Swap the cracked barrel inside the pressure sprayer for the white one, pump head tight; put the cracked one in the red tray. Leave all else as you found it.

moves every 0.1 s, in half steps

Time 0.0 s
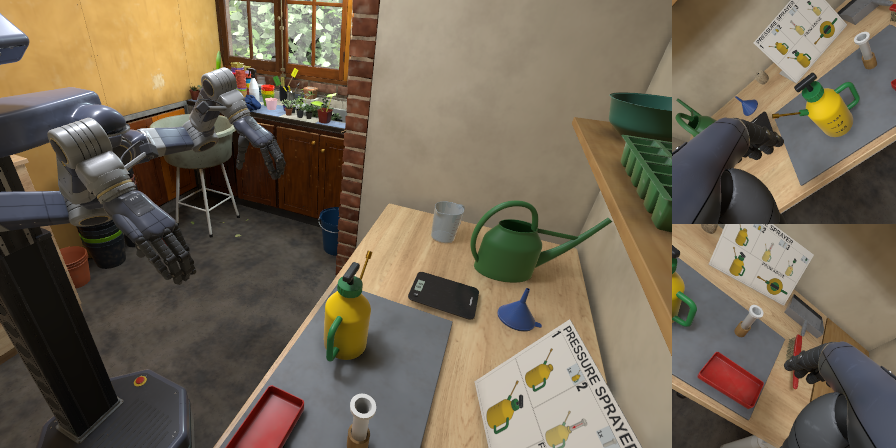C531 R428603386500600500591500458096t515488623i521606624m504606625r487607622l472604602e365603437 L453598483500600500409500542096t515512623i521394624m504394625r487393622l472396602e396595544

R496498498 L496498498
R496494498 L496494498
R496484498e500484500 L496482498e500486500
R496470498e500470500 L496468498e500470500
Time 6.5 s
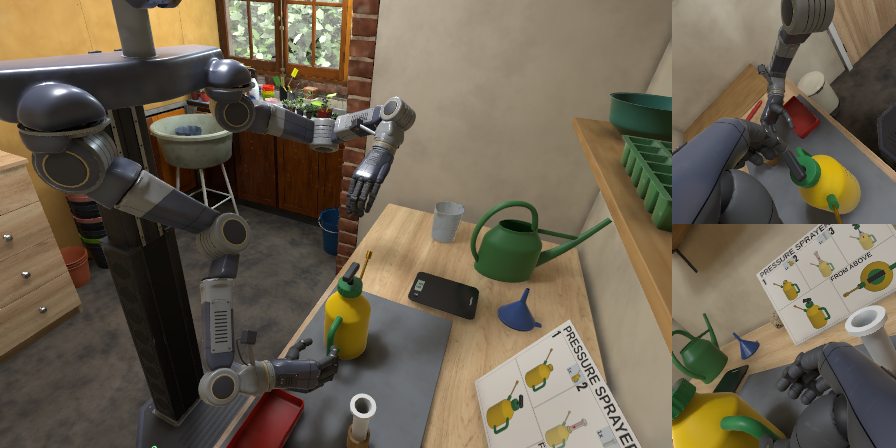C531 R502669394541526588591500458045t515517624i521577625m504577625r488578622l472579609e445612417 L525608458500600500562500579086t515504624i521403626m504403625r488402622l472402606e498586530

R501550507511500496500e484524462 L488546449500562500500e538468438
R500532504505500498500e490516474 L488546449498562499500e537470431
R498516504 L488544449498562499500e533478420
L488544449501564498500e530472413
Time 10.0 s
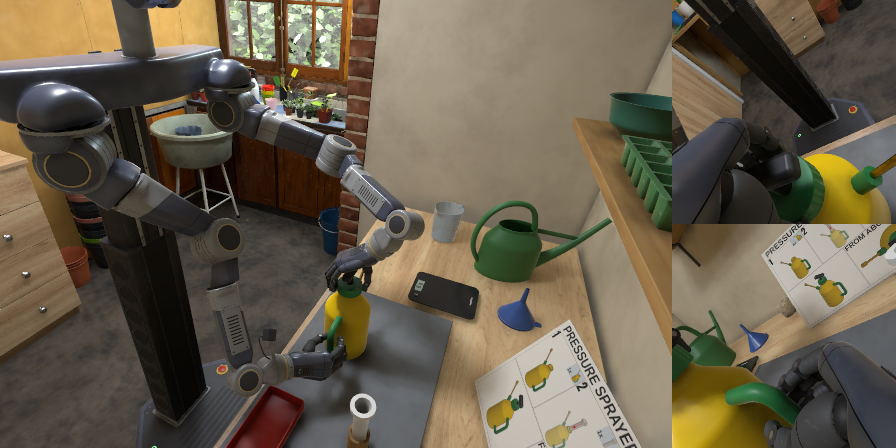C531 R509680411541521589591500458020t515530624i521564625m504564625r488564622l472566610e441614420 L519653433500600500597500477059t515492624i521417626m504418625r488419622l473416610e506585486

Rt502521493i499490496m500495498 Lt501480498i500506499m500500499
Rt500502500i500498500m500499500 Lt502464493i499513498m500504498
Rt500507498i500495499m500497499r500498500l500497500 Lt503460490i499519497m500510498
Rt501513495i500493498m500496499r500495500l500495500 Lt502464491i500522497
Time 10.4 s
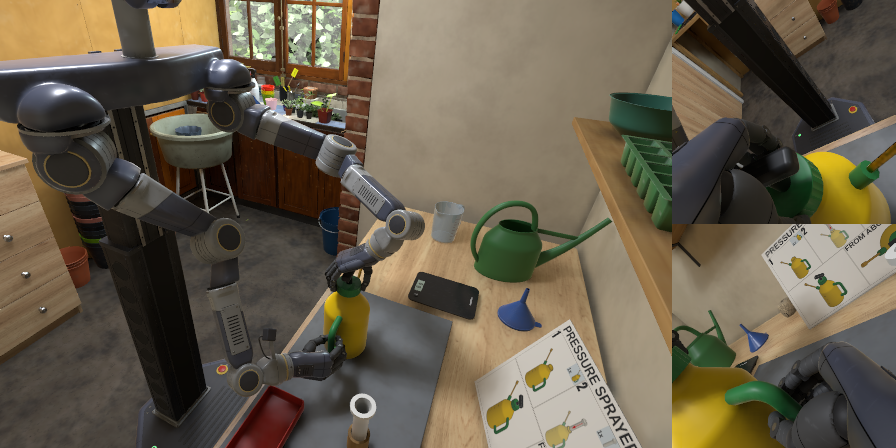C531 R509680411541521589591500458007t516538622i521559624m504562624r488563622l472566610e441614420 L519653433500600500597500478056t516486624i521414625m504415625r488419622l472417609e506585486

Rt499492502i500505501m500502501r500501500l500501500 L496498500500480500500t502461489i500528496m501517497r500505500l500505500
Rt499487504i500508503 L496498500500448500500
Rt499484504i500509503r500502499 L497498501500418500500e496522570
R497500503t500494502i500503501 L499498502500396500500
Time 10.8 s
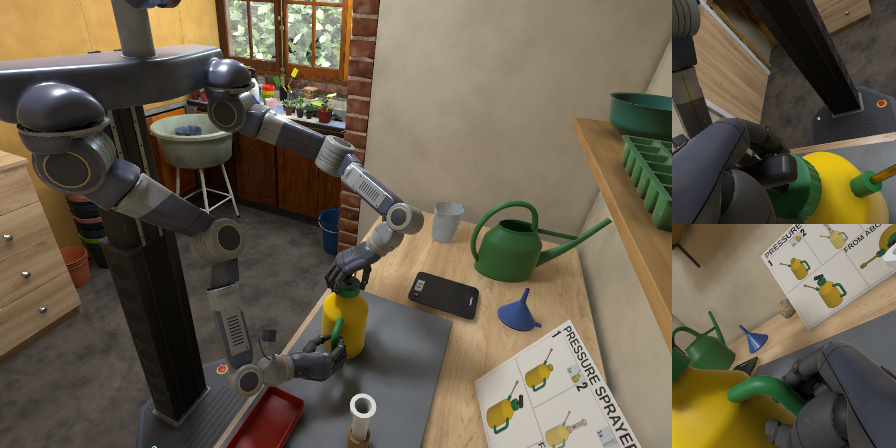C531 R509680410542521588590500457019t515529624i521564626m504563625r487568623l472569610e441614420 L518653433500600501599500513055t507486624i523416625m506415625r488422622l472421609e505589495

Rt500501500r500496498l501498499 L502500501498384499500t514461489i497524496r500506499e473540612
Ri500498499l502496499 L504500500499378497500t520465492i496520497r500507499
Ri500497499r501494498l502495499 L504498500499396497500t522469493i495518497m497517497
Ri500499500l501498500 L501500498498432499500t511469493m498514498r500501500e471522557
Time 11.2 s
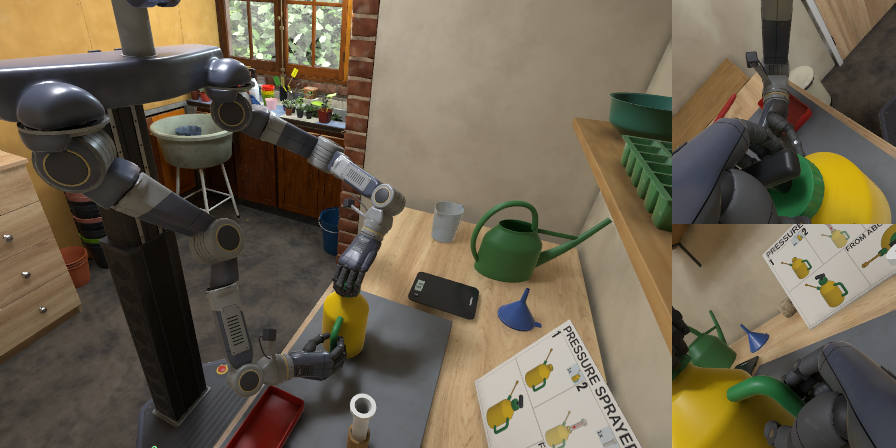C531 R509680411541521589591500458019t515530625i521564625m504564625r487565621l473566609e441614419 L519652434500600500558500581055t519487625i522416625m504417625r487427621l472421609e498598518

Rr501496499l500499500 L497500497498456499500t502470493m500510498r500497501
L497498497501464498500t497469493i500521497
L497498497500464500500t496467492i500522497m501510498
R496498498r500497500 L498498499498464499500t497464491i500523497m501511498r500501499
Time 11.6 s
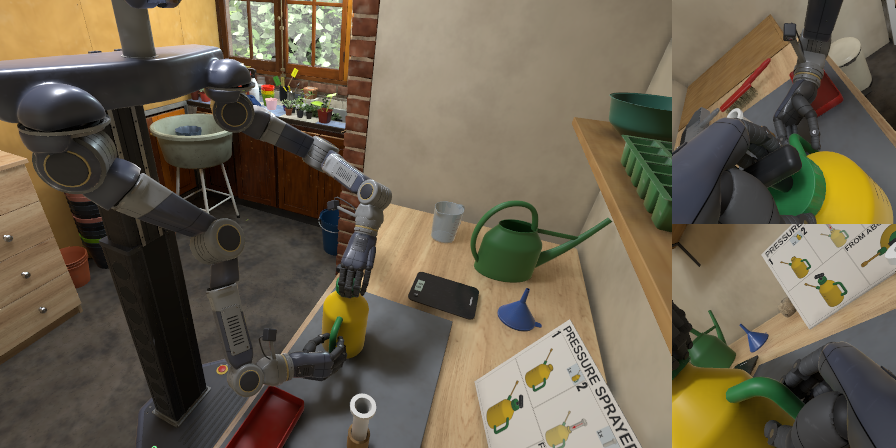C531 R509680411541521589591500458019t515530625i521564625m504564625r488564621l473566609e441614420 L519652433500600501530499595055t520487624i521416625m503418625r487424622l472421609e494600525

Rl499500500 L497500501498464499500t498463490i500524496r500502499
L498500499500448500500m501513497e480508526
Rr499498499l500501500 L498500499500428500500
L496502498500418500500
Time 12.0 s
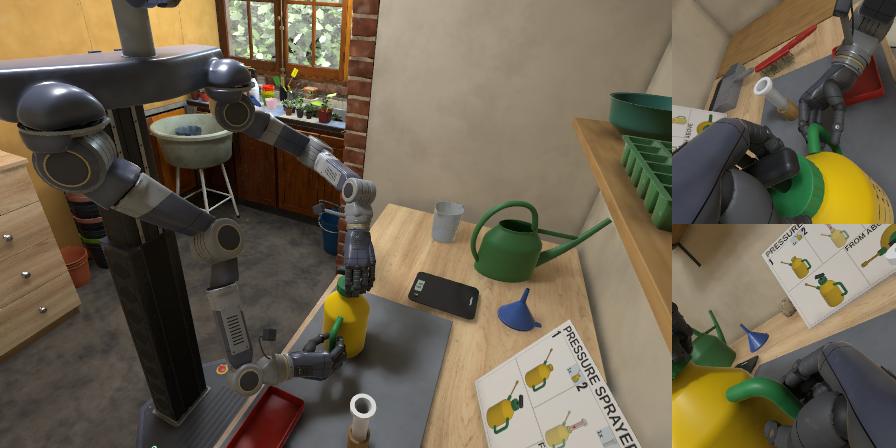C531 R509680411541521589591500458018t515530625i521564625m504564625r488563622l472566609e441614420 L519652434500600501490499600055t516487624i522416625m504417626r487426621l472421609e489602530

L495500498498414499500
L497500497498412499500
L500500496498408499500t502464491i498522497r500499500
L501500498500396500500
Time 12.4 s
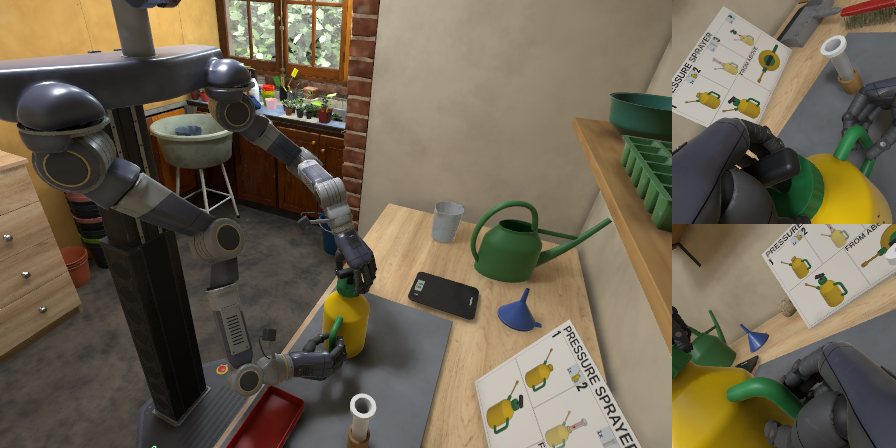C531 R509680411541521589591500458018t515530625i521564625m504564625r487564621l473566609e441614419 L518652433499600500431499572055t516487624i522416625m504417625r487425621l472421609e481613527

Rr501499499 L501500498500392500500t501479497i499512499m500507499e477554418
L500500500501402498500t500498500i501501500m500501500r500501500
L500500500502426496500t500501500i501499500m500499500r500499500l500498500
L497498501501460498500t501502500i500497500m500497500r500498500l500497500
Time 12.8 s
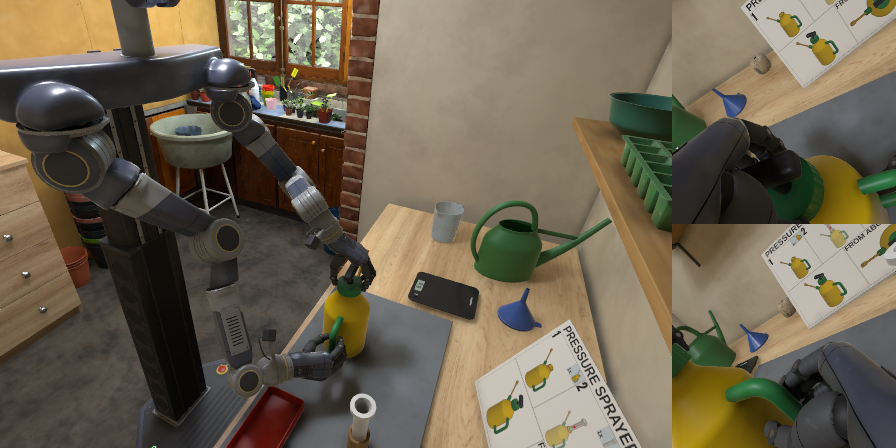C531 R509680411541521589591500458018t515530625i521564625m504564625r488564621l473566609e441614419 L519652433499600499400500510059t514490624i522416625m504416626r487425621l472421609e478621511

Rr500499500 L497484503501504498500t502502500i500496500m500496500r500496500l500495500e513492501
L497458503503550499500t502508500i500493500m500493500r500489500l500492500e520476539
L498436504502584501500t501516499i500486500m500486500r500485501l500485497e524462561
Rr500501501 L497430501502604501500t500515499i499490500r500481500l500486496e530448572
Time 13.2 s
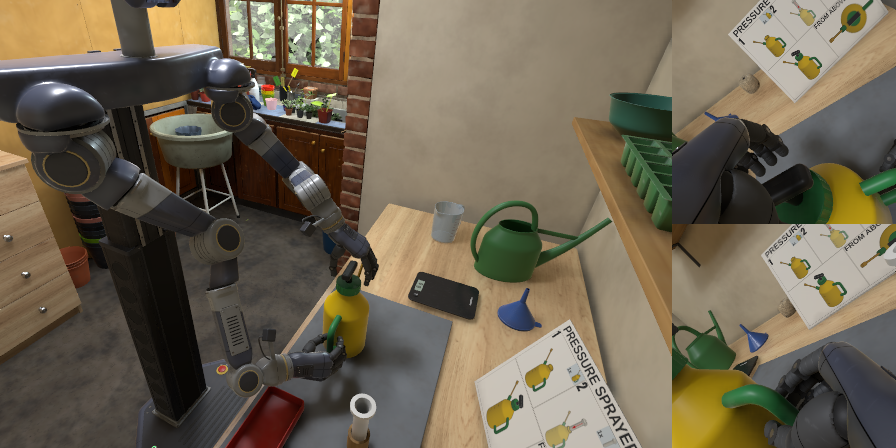C531 R509680411541521589591500458018t515530625i521564625m504564625r488563621l473566609e441614420 L519644433500600500408500539077t516499624i522406626m504408626r487414621l472410609e481617517

L497444501500610500500t499507500m500494500r500488500e531440568
L497470501500608500500t499500501i499501500r500493500
L498492499499604502500
L498498499499600502500t500498500
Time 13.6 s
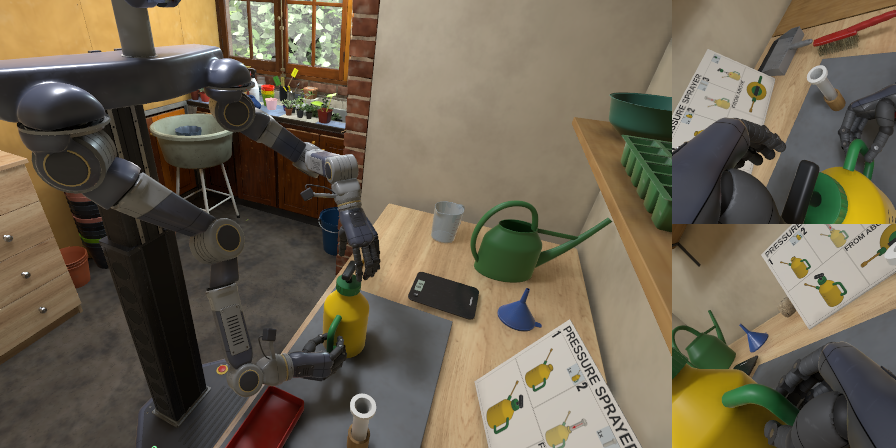C531 R509680411541521589591500458018t515530625i521564625m504564625r488564622l473566609e441614419 L519637433500600501466499594089t515506625i521402626m504401626r487401622l472401605e488605529

L498498499497598501500
L497498497497602501500
L497498497499606502500
L497498497500610500500
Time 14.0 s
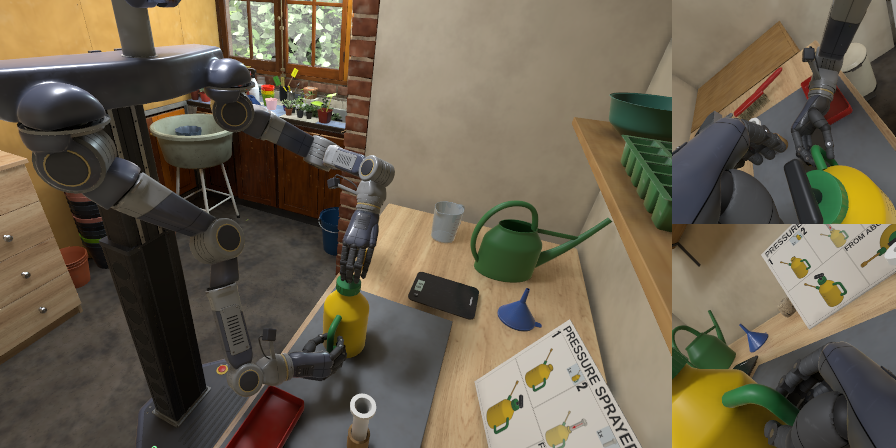C531 R509680411541521589591500458018t515530625i521564625m504564625r488564622l473566609e441614420 L519637433500600501542499591088t515505624i521402626m504402626r487401622l472401605e497597522

L496500498500614500500t500498500l500501500e553452410
L496518498500616500500t500490500i500508499m500508499r500509500l500508503
L496546498500616500500t500487500i500511500m500511500r500511500l500508503
L496564498500608500500t500488500i500511500m500511500r500511500l500509503e512478387
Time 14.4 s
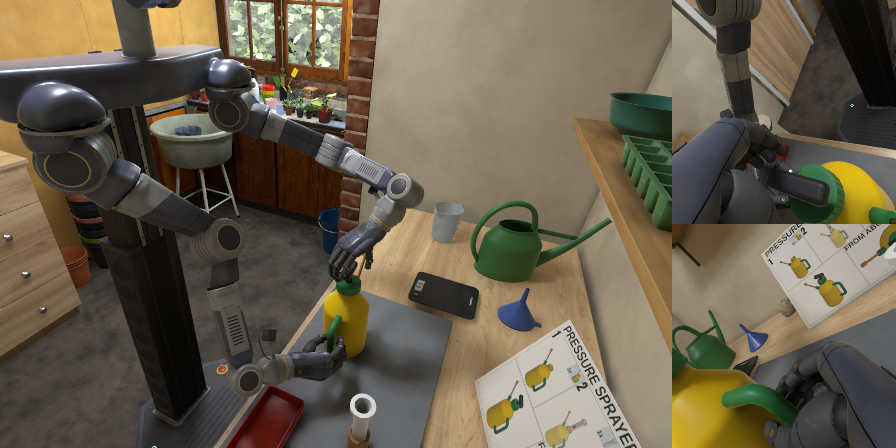C531 R509680411541521589591500458018t515530625i521564625m504564625r488564622l473566609e441614420 L519642433500600500597500525072t515496624i521410625m504408625r487408622l472408608e505589500

L496568498500594500500t500499500i500505500m500507500r500507500l500508502e500484400
L497550501501562498500t500489500i500506500m500503500r500506500l500506501e496494430
L497522501501526498500t500496500i501500500m500504500r500503500l500504500
Lm500505500r500504500
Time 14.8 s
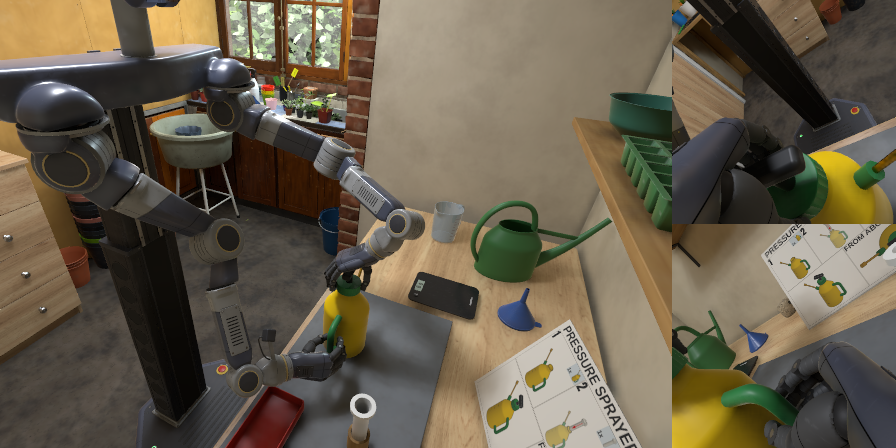C531 R509680411541521589591500458018t515530625i521564625m504564625r488564622l473566609e441614420 L519652433500600500597500478058t516488625i521413625m504415625r487416622l472416610e505587486

Lt500491499i500508500m500503499r500504500l500502500
Lt501474496i499518499m501506499
L499500502500478500500t503461489i499525497m501510498
R499498502 L499498502500442500500t503465491i499523497
